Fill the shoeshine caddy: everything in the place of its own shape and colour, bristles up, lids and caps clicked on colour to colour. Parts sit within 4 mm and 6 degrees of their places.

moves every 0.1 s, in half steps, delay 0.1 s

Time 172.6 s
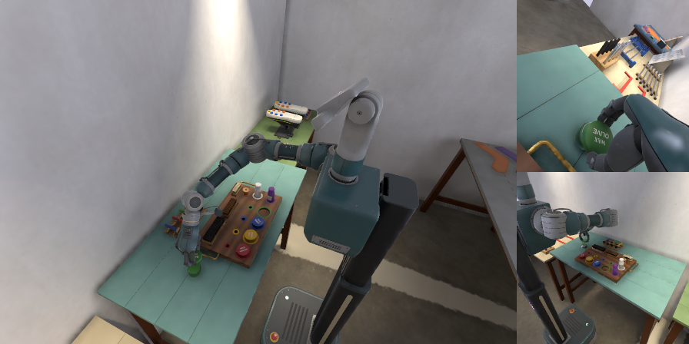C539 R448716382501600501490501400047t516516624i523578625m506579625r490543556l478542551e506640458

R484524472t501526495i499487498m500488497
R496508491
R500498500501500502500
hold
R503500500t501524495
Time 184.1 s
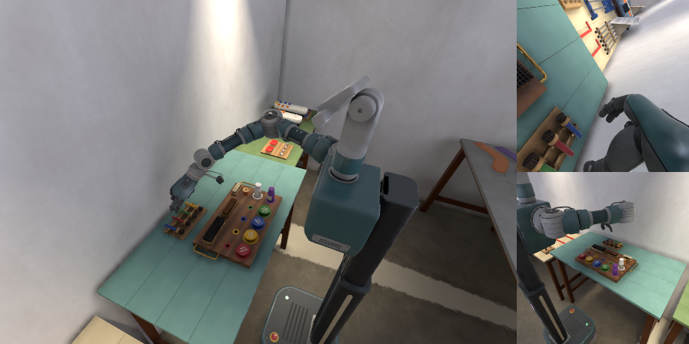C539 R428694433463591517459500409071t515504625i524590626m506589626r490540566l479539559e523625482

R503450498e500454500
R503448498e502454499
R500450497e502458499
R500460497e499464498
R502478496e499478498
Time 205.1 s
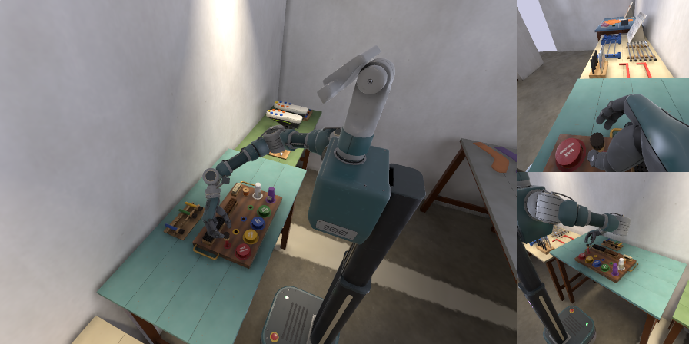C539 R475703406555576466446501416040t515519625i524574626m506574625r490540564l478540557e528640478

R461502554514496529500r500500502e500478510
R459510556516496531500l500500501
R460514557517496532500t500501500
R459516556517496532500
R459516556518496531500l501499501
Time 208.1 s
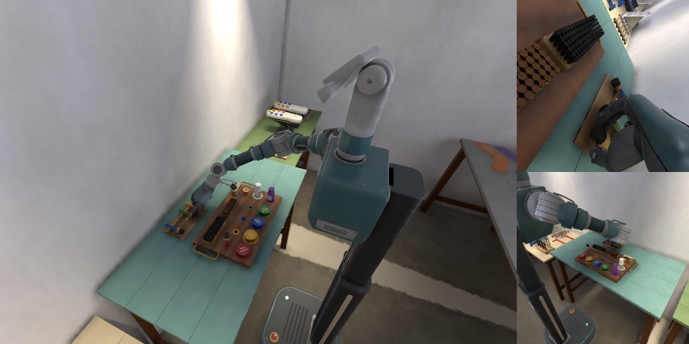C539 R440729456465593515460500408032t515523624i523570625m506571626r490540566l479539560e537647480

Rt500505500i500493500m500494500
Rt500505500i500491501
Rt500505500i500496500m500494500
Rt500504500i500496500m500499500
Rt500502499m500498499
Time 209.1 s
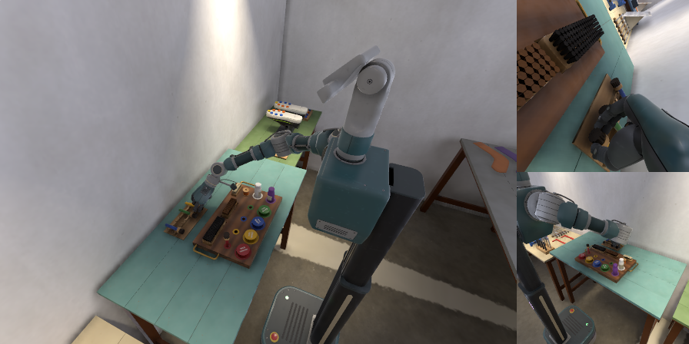C539 R440729456465593515460500408019t515529624i524562625m507564625r490540564l479539557e537647480

Rl500500498
Rr500500497l500500498
R503496498
R503478498r500501497l500501498
R502458496499500498500e499472516
R506444491490502487500r500501498l500501498
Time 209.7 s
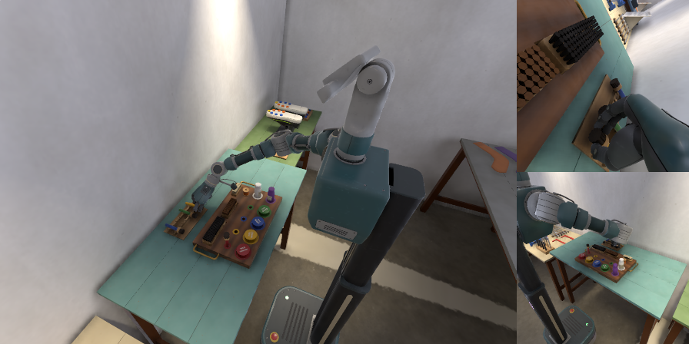C539 R440727456465593515460500408018t515529624i524562625m506563625r490540559l479540554e538646481

R513442488484504475500
R520446483480504470500r500501498
R526452478479506468500
R532456473480506467500
R534460472480506467500t502514496r499501499l500501499
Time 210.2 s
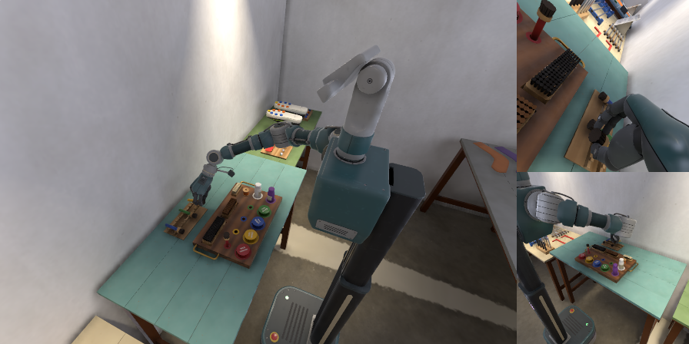C539 R445713453486599502456496410018t515529624i524562625m506563625r490542557l478541552e536638484

R536466471479506468500e491486502
R538470471478506467500e493488500
R540472470478506467500
R540474470479506468500
R542476469480506467500
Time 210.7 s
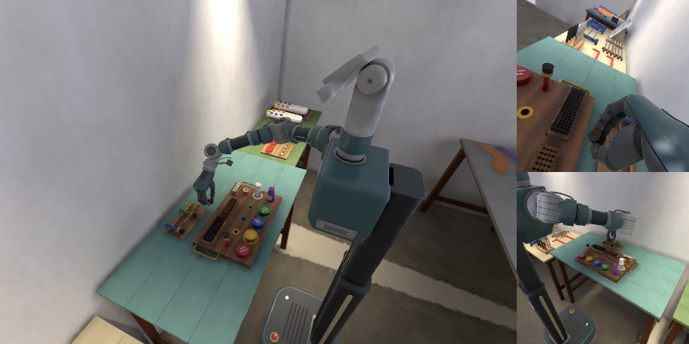C539 R456704445516597482449493414018t515529624i524562625m506563625r490543556l478542551e535634485

R542478469480506467500
R540480467479506468500
R542482466479506468500
R545486466479506468500e506506501
R543486468479506468500
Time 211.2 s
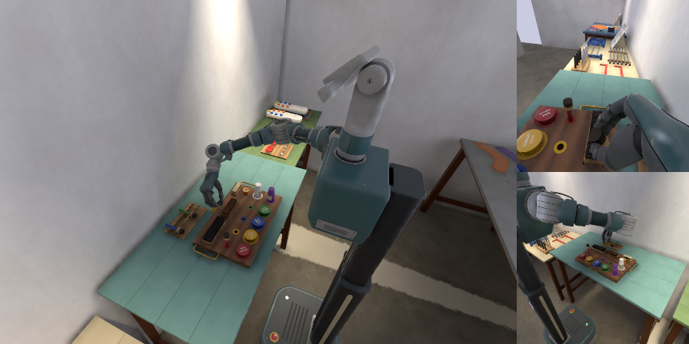C539 R468698436541583463442493419018t515529624i524562625m506563625r490543556l478542551e536636485

R543490468480506467500
R546494465480506467500
R546504465479506468500
R543514468479506468500
R534532475480506470500
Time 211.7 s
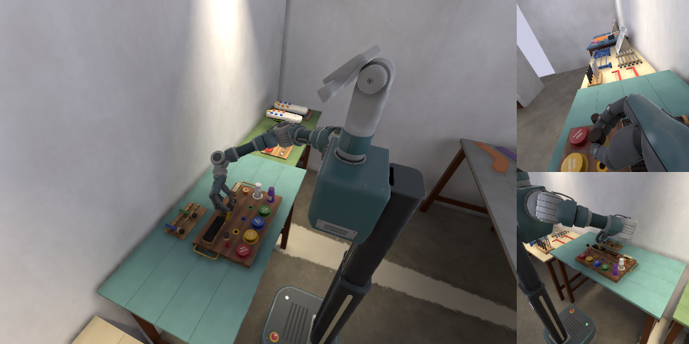C539 R481695427560559446435496424018t515529624i524562625m506563625r490543556l478542551e540640486

R522542483481506472500e500552470
R512530489488504481500e499540476
hold
hold
hold
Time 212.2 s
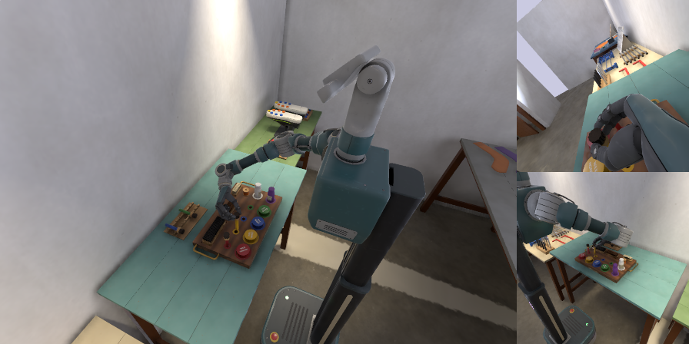C539 R486702423568538437432500427018t515529624i524562625m506563625r490543556l478542551e541649481

R502500499
hold
R502502499
R502502499
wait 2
R495508494507500500500
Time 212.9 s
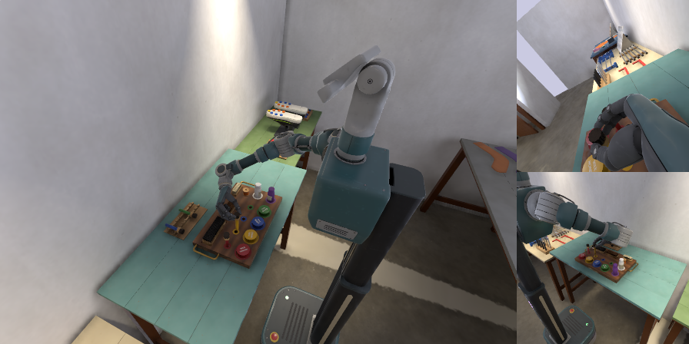C539 R486702423568538437432500427018t515529624i524562625m506563625r490543556l478542551e541649481

R490518490513500500500
R493520490510500503500
R499516496504500502500
R502516499
R500516497
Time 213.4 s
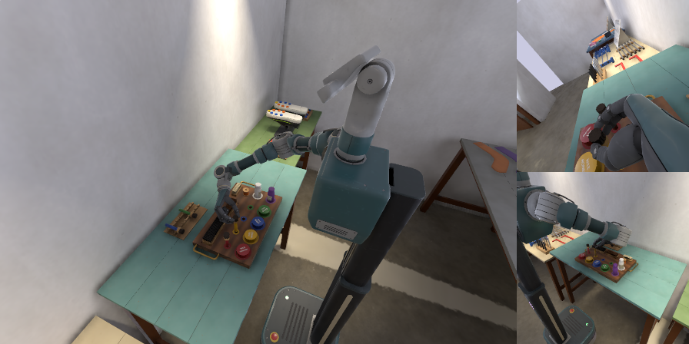C539 R485706422567543440432504427018t515529624i524562625m506563625r490543556l478542551e539650480

R500516497
R500514497
R500508497
hold
hold
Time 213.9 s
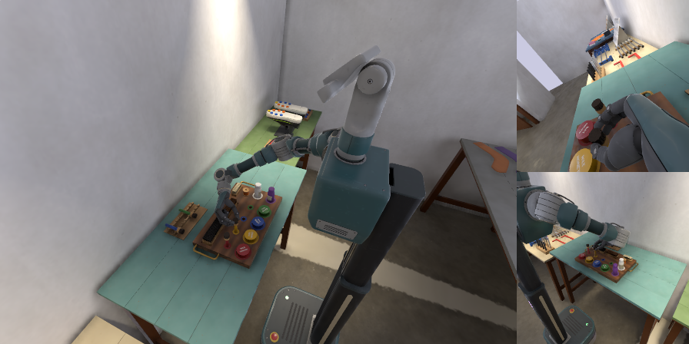C539 R485710422567543440432504427018t515529624i524562625m506563625r490543556l478542551e538652477

hold
hold
hold
R502498496
hold
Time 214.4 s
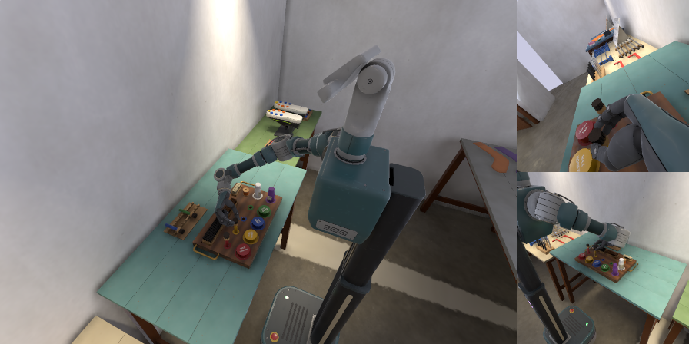C539 R485710422567543440432504427018t515529624i524562625m506563625r490543556l478542551e538652477

hold
R502498499
hold
Rt500511497i498494498m500496498
Rt500504499i499498499m500499499
Rt500499500i500501500m500501500
R500498497500498500500t500499500i501501500m500501500
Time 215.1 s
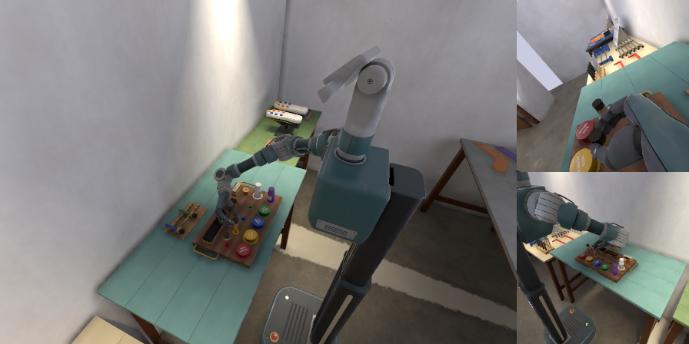C539 R485710422567543440432504427020t515529624i524563625m506564625r490543556l478542551e538651478

Rt500498500i501502500m500502500
Rt500498500i500502500m500503500
Rt500494500i500507500m500506500r500499502l500499501
R502498496t500492500i500510500m500509500r500497503
R502494496t500494500i500508500r500498506l501498505
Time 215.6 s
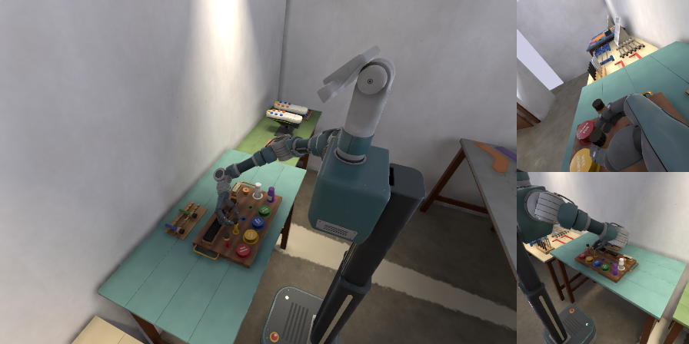C539 R485710422568543440433504426029t515524624i524568625m506569625r490542557l478541551e538651477

R503480498r500499504l501499503
R499464498501500502500r500500503l501499506
R486458498505498506500r500500502e494470515
R470462497508498514500r500500502l500499504
R458478497514496522500r500500502l500500502
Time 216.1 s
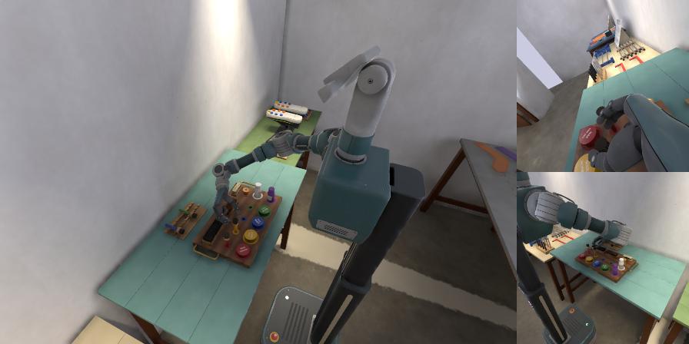C539 R483703422567546442433503426040t515519624i524574625m506575625r490540562l479540558e538648480

R454494495518494527500r500500502
R450502497520494530500r500500502l501500501
R452506499518492531500r500500502
R452506496518492531500
R452506496520494530500
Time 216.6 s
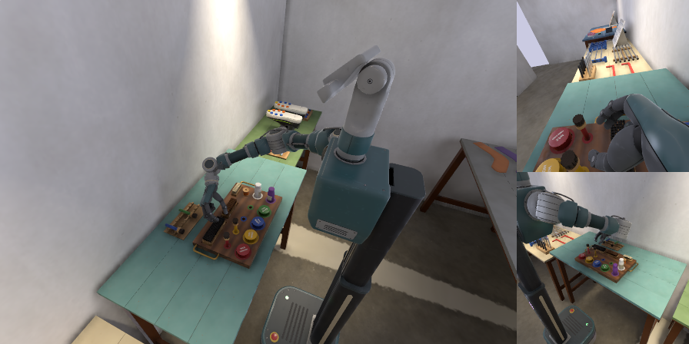C539 R469703423555571455438498422040t515519624i524574625m506575625r490540566l479539560e532643478

R453508498520494530500
R453510498518494531500e479486488
R454510495518494531500
R455510496520494530500
R455510496520494530500
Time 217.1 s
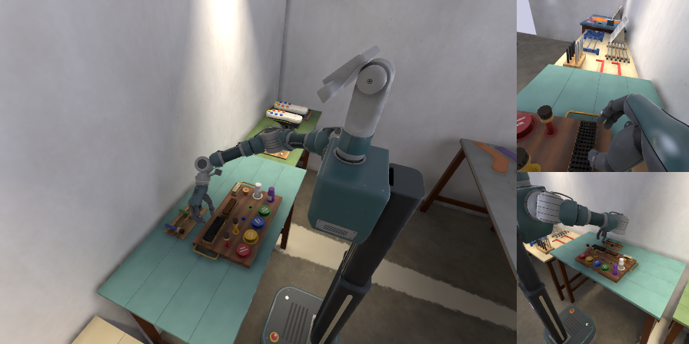C539 R455706423534590472443496418040t515519624i524574625m506575625r490540566l479539560e526640475

R455510496518494531500
R455512496518494531500
R455512496520494530500
R455512496520494530500
R455514496518494531500e482500483
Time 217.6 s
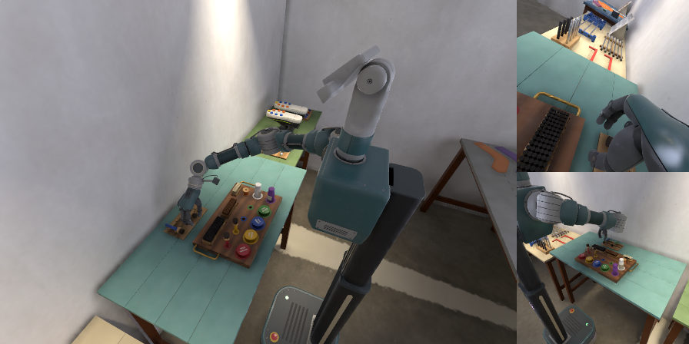C539 R441710424508599490450496414040t515519624i524574625m506575625r490540566l479539560e522639471

R455516496518494531500e484500482
R456516498520494530500
R458518497519494528500
R458520497518494531500
R462524496518492531500
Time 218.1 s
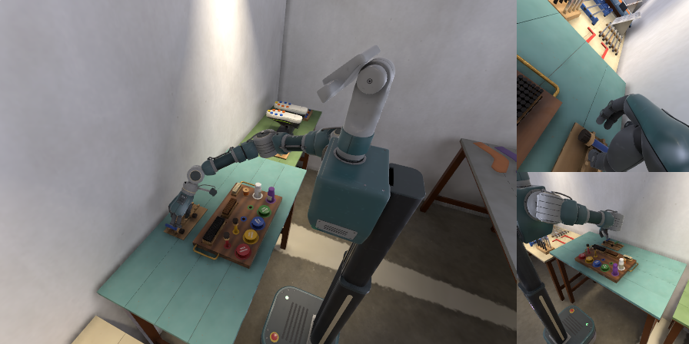C539 R427715424481598507456498410040t515519624i524574625m506575625r490540566l479539560e518640467

R466524498518494527500
R480516497510496517500
hold
R502498499501500502500
R503498498
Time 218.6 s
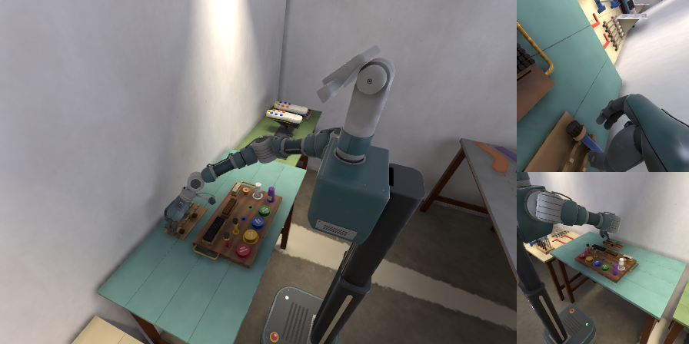C539 R420719425464592515460500408040t515519624i524574625m506575625r490540566l479539560e517643463

hold
R505500496t500503500i499497500m500497500
R519508488i499499500m500499500
R533516480499500498500t501507499i499497499m500497499r500500499l500500498
R526520485t500499500i500501500m501500500r500501500l500500499
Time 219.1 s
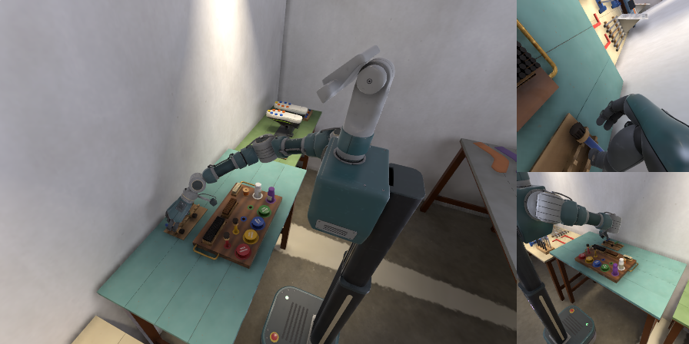C539 R423720423464592515460500408036t515522624i523572625m506573625r490540566l479539560e518643464

R512526493t500504500i500498500m500497500e498512491
R502536496t500499501i500500501m500499501r500500501l500500501
R500538497t500503500i500499500m500499500
R503524498t500508498i500496499m500496499r500500498l500500499
R503508498t500499500i500499500m500499500r500500499l501500500
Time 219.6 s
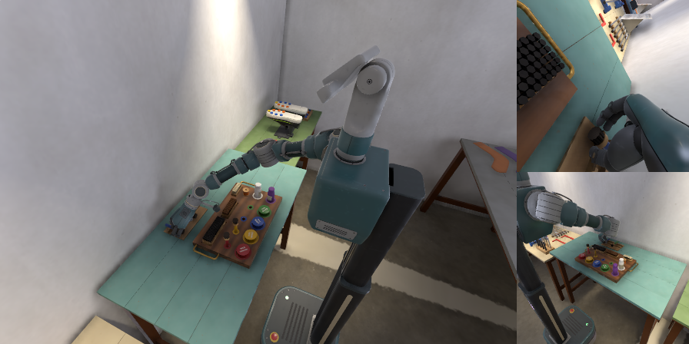C539 R425729422465593515460500408032t515525624i523571625m506571625r490540566l479539559e519648462

Rr500500501
Rr500500501l500500501
Rt500501500i500498500m500498500
Rt500505500i500495500m500495500
hold
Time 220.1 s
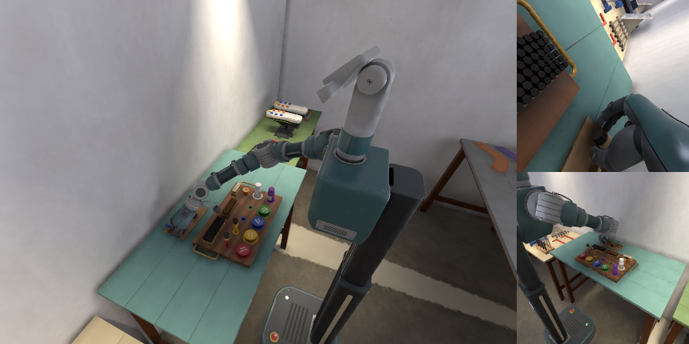C539 R425729422465593515460500408029t515525624i523569625m506569625r490540566l478539560e519648461

Rt500504500i500495500m500495500
Rt500504500i500495500m500495500
Rt500502500i500499500m500499500
Rt500507498i500498499m500497498r500500498l501500499
Rt501513496i499496498m500495497r500500497l501500497
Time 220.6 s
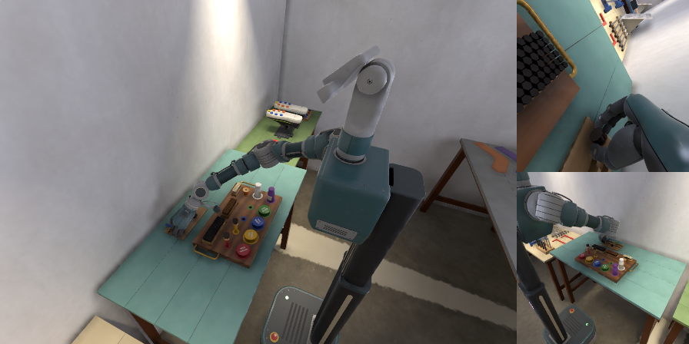C539 R425729422465592515460500408021t515528625i523564626m506565626r490540566l478539560e519648461

Rt501514496i499495498m500493497
Ri499494498m500492497r500500497l501500497
Rr500500497l501500497
hold
Rr500500497l500500498
R502494499l500500498
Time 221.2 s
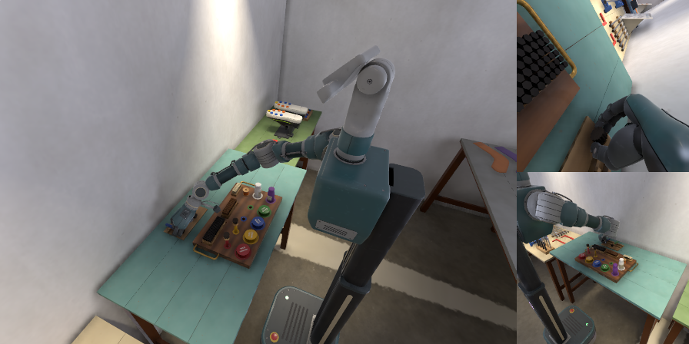C539 R425729422465592515460500408019t516530624i523563625m507564625r490540561l479539555e519648461

R503478498
R503458498500500497500r500501498l500501498
R510444500492504489500
R521440504484508479500
R533444510480508473500r500501498l500501499
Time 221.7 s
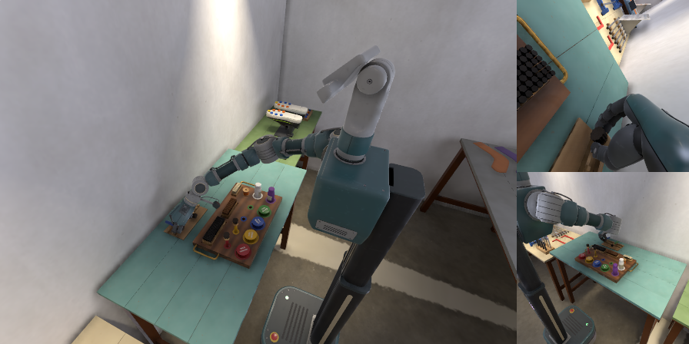C539 R426722422468594513459499409019t516530624i523563625m507564625r490541558l479540552e519644465

R542452513478508471500e514474532
R548458514478510471500
R549462516478510471500r499502499l500501499
R552468516478510471500
R553472518478510471500
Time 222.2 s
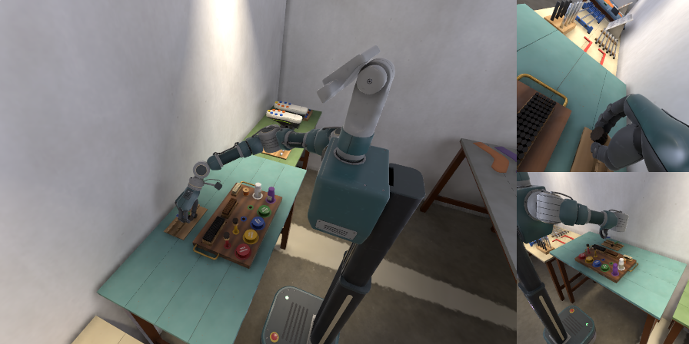C539 R438710426494600495450493414019t516530624i523563625m507564625r490542556l478541551e524638474

R555474516480510473500
R555476516478510471500
R555478516478510471500
R556480518480510470500e530494523
R558480517480510470500e530494523
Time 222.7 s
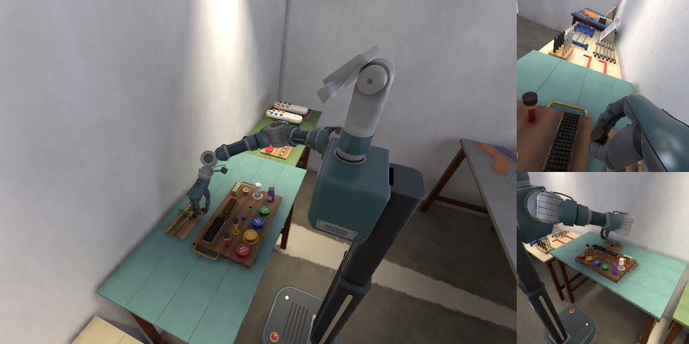C539 R453703430519595475440491421019t516530624i523563625m507564625r490543556l478542550e532637482

R556480518478510471500e533500520
R559484518478510471500e534504519
R559486518480510473500
R559488518480510473500
R559488518478508471500
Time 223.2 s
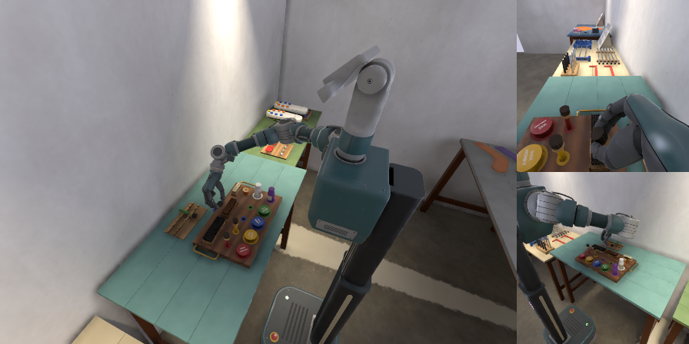C539 R470698435539580455430494429019t516530624i523563625m507564625r490543556l478542550e542636488

R563492518478508471500
R562498519478510471500
R562506519478510471500
R558514517478510471500
R547530512480510473500
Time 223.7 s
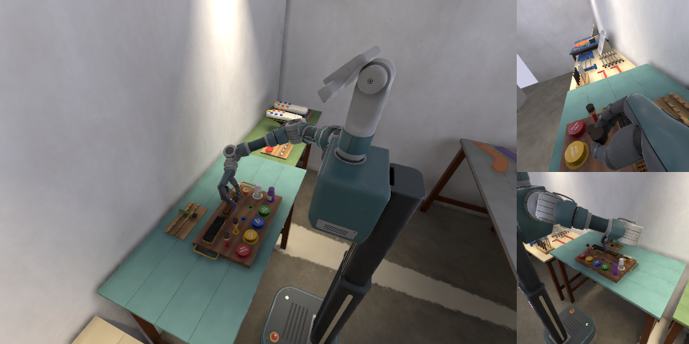C539 R487696440552557436423500437019t516530624i523563625m507564625r490543556l478542550e554639492

R532542509482508476500
R517530502489504486500
hold
hold
Rt500513496i500495499m499492497
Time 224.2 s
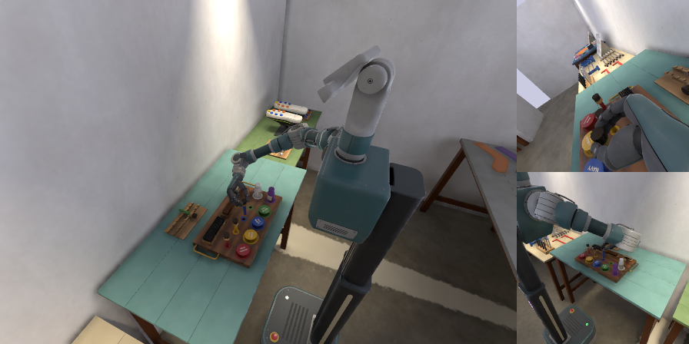C539 R494702442556538427419505441019t516530624i523563625m507564625r490543556l478542550e557644491

R500502497
R498514491500500507500e504522489
R498524484500500513500e507534482
R499524486e502528483
R500518493e494514489
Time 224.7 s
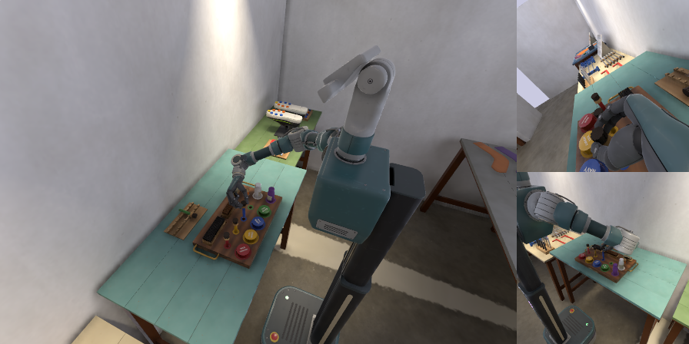C539 R494705441554541427419501441018t515530624i524563625m506564625r490543556l478542550e558648489

R500516497
R502514499
R503514498
R500514497
R500510497
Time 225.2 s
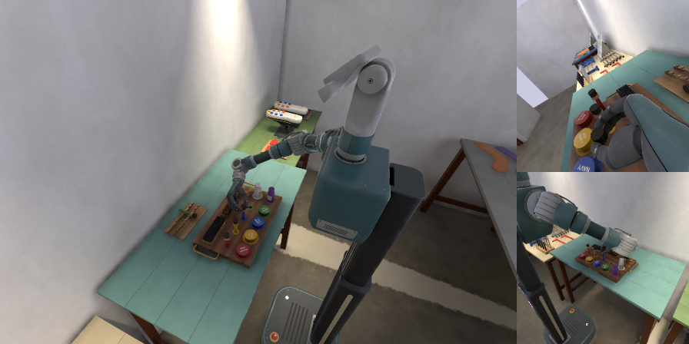C539 R494709440554542427419500441018t515530624i524563625m506564625r490543556l478542550e557651487

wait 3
Rt500509498i499496499m500494498
Rt500503499i500499499m500498499
Rt500499500i500501500m500501500
Rt500499500
R500498497t500499500i500502500m500502500
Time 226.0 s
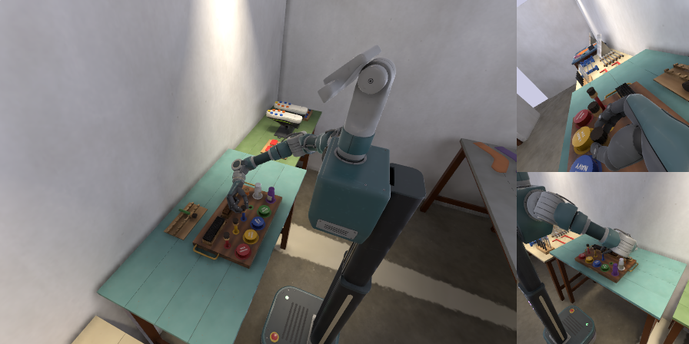C539 R494711440554542427419500441020t516529624i524564625m507565625r490543556l478542550e556652486

Rt500498500i500503500m500502500
Rt500494500i500506500m500506500r500499501l500499501
R500494497t500492500i500508500m500507500r500499502l501497503
R502478496i500507500m500506500r500498506l500499504
R500460497501498502500t500496500r500499504l501498504
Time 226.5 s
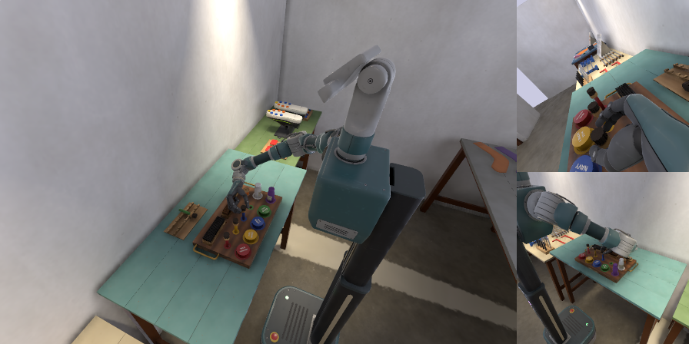C539 R493710440554542427419500441032t515524624i524570625m507571625r490542557l478541551e556652486

R489450498506496508500r500497504l501499505
R477450500511496514500r500499505l501499504
R463466500516494521500l500500503
R453486500521492524500r500501503l500500502e467480500
R449498498523490528500
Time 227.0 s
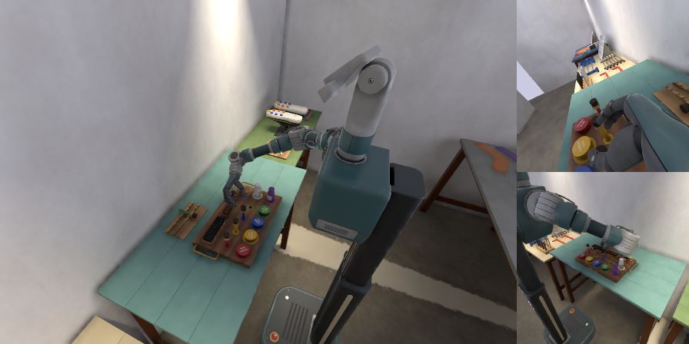C539 R489700441552552432422497438039t515520624i524574625m507574625r490540564l479539558e556646490

R450502500523490528500r500500501
R451506502522492529500
R453508500522492529500
R453510500523490528500
R452510499523490528500
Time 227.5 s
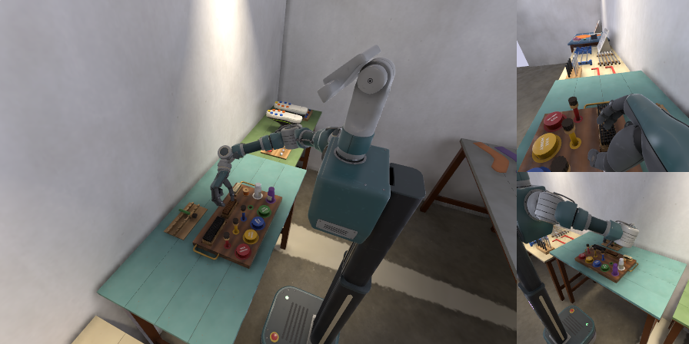C539 R474702442540577450429491430039t515520624i524574625m507574625r490540566l478539559e547643488

R454512499523492528500
R454512499523492528500e477492492
R454512499522492529500e476492491
R453514500522492529500
R456516501523492528500
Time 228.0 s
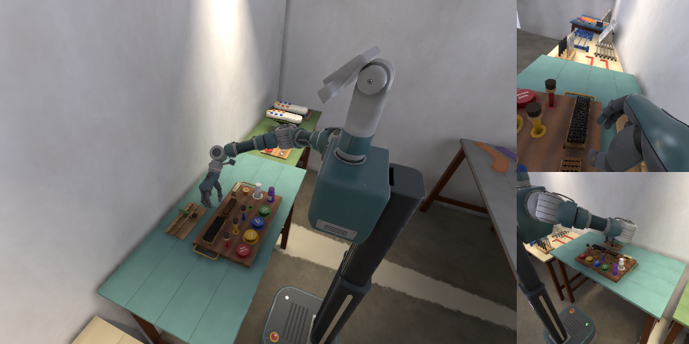C539 R460706444521593470438489422039t515520624i524574625m507574625r490540566l478539559e540642485

R456516498524490529500
R456516501524490529500
R456516501523492528500
R456518501522492529500
R456518498522490529500
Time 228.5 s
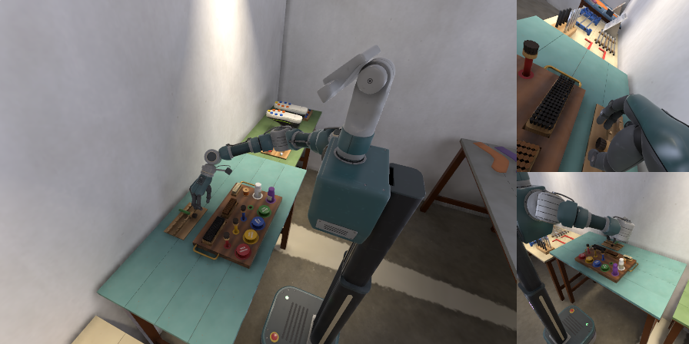C539 R446711446497600492448492415039t515520624i524574625m507574625r490540566l478539559e535642481

R457520500523492528500
R457522500523492528500
R463526500523492528500e487512482
R467526500522492526500e487512482
R480516500513494518500
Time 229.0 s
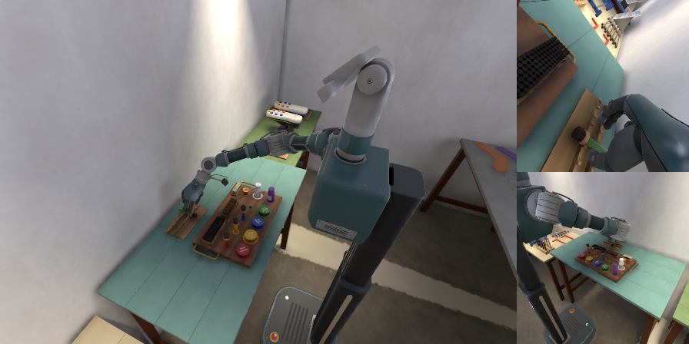C539 R433717447472595511457498410039t515520624i524574625m507574625r490540566l478539559e531645476

hold
hold
hold
R518506487499500498500t500502500i500498500m500497500
R532512479499498496500i499500500m500499500
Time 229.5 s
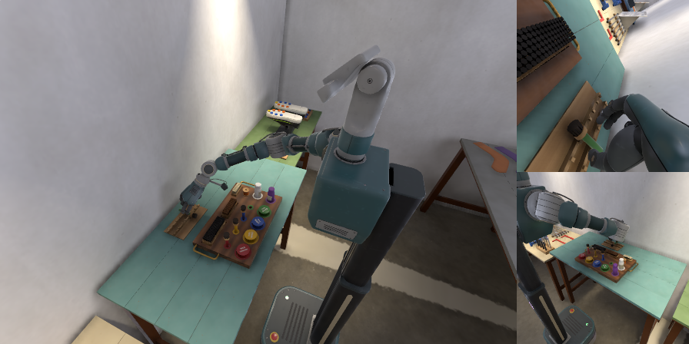C539 R430719448464592516460500409039t515520624i524574625m507574625r490540566l478539559e531647475

R528520484t500506499i499498500m500497499r500500499l501501499
R511526494t499502500i500497500m500498500r500501500l501500500
R502536496t500503500i500498500
R499536496t500499501r500500501l500500501
R502524496t500501500m500499500
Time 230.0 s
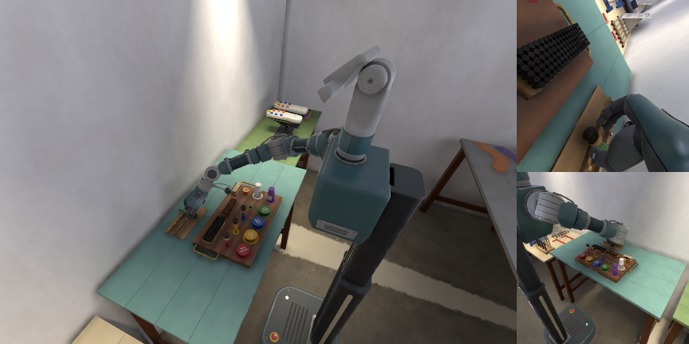C539 R435726445466593515460500408032t515524624i524571625m507571625r490541566l479539559e533650474

Rt500507499i500497500m500496499r500500498l500501499
Rt500499500i500499500m499500500r500500499l501500500
Rt500498500m500501500r500500501l501500500
Rt500500501i500499501m500498501r500500501l500500501
Rt500503500i500493500m500496500
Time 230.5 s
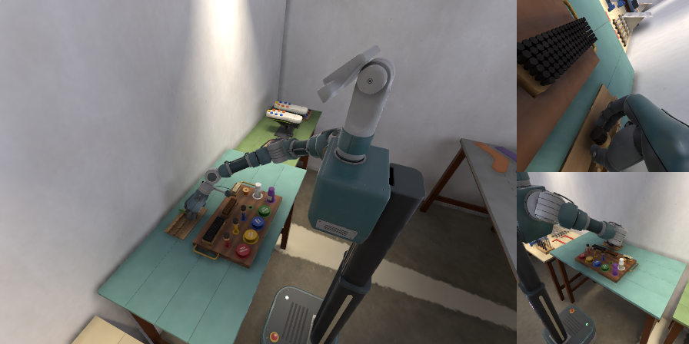C539 R435729445466593515460500408030t515525624i523570625m506569625r490540565l479539559e533652473

Ri500496500m500495500
Rt500505500i500494500m500495500
Ri500496500m500495500
Rt499500500i501500500m500499500
Rt500505498i500499499m500498498r500500499l500500499
